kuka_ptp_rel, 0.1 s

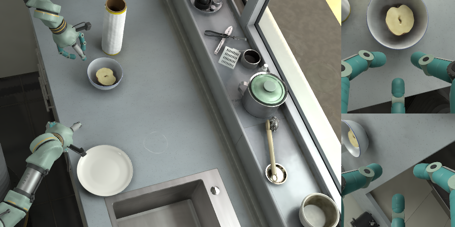R joints 83 -1 -80 95 -110 68 16, 388 254 153, -12 67 -73, -56 -66 -51, 45, tips 0 -31 147, 26 15 147, -26 15 147. L joints 57 126 -60 135 -112 66 -23, 264 539 172, 43 17 -89, 83 -46 31, 36, tips 0 27 147, 22 -13 146, -22 -13 146. Torso joints 312. Camera 827 -434 1738, -9 51 -86, 89 43 16

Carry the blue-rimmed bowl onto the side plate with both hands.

R: PTP_REL {A1 -1.27, A2 -0.65, A3 -0.69, A4 -0.52, A5 -0.47, A6 -2.74, A7 -5.08}
R: GRIP(45.3)
L: PTP_REL {A1 1.72, A2 0.35, A3 -3.52, A4 -0.24, A5 -1.63, A6 -2.34, A7 2.60}
L: GRIP(36.2)
